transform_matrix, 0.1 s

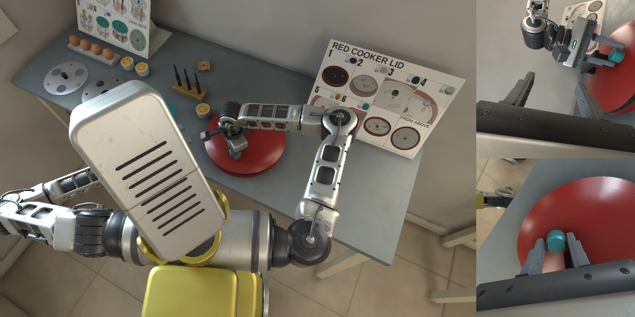R 402 -39 75, 0 0 -100, 85 53 0, 37. L 380 107 202, 50 -86 10, 4 -9 -100, 68. Base. Camera -82 -108 957, 46 5 -89, 6 -100 -3
right matrix: -0.531 0.847 -0.001 0.402 0.847 0.531 0.000 -0.039 0.001 0.000 -1.000 0.075; gripper: 0.037
left matrix: -0.863 0.044 0.504 0.380 -0.506 -0.089 -0.858 0.107 0.007 -0.995 0.099 0.202; gripper: 0.068
base: 0.000 0.000 0.000

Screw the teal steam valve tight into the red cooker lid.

right matrix: -0.532 0.847 0.001 0.402 0.847 0.532 0.001 -0.039 0.000 0.001 -1.000 0.099
